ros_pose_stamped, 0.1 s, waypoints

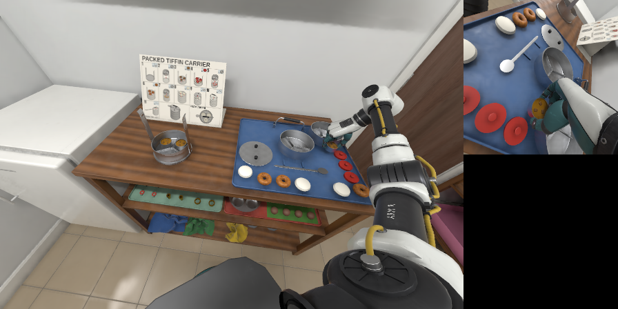R 384 -678 52, -1 -20 -98, 52 84 -17, 27, tips 15 17 124, 14 75 126, 7 43 65, -10 41 58, -21 40 52. Base. Head -25 40. Camera 135 -43 507, 60 -32 -74, -42 -91 5
pose: {position: {x: 0.3843, y: -0.6781, z: 0.0515}, orientation: {x: 0.267, y: 0.959, z: -0.097, w: 0.024}}
gripper: {position: 0.0270}
thumb: {thumb_x: 0.0150, thumb_y: 0.0174, thumb_z: 0.1245}
index: {index_x: 0.0144, index_y: 0.0753, index_z: 0.1256}
middle: {middle_x: 0.0067, middle_y: 0.0435, middle_z: 0.0646}
ring: {ring_x: -0.0099, ring_y: 0.0410, ring_z: 0.0579}
little: {little_x: -0.0213, little_y: 0.0397, little_z: 0.0523}
base: {forward: 0.0000, left: 0.0000, turn_left: 0.000}
head: {pan: -0.439, tilt: 0.699}

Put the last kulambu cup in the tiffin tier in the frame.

pose: {position: {x: 0.4225, y: -0.6376, z: 0.0907}, orientation: {x: 0.267, y: 0.958, z: -0.097, w: 0.024}}
gripper: {position: 0.0124}
thumb: {thumb_x: 0.0154, thumb_y: 0.0262, thumb_z: 0.1234}
index: {index_x: 0.0153, index_y: 0.0665, index_z: 0.1245}
middle: {middle_x: 0.0067, middle_y: 0.0444, middle_z: 0.0626}
ring: {ring_x: -0.0099, ring_y: 0.0420, ring_z: 0.0559}
little: {little_x: -0.0212, little_y: 0.0407, little_z: 0.0514}
base: {forward: -0.0002, left: 0.0001, turn_left: 0.000}
head: {pan: -0.448, tilt: 0.702}
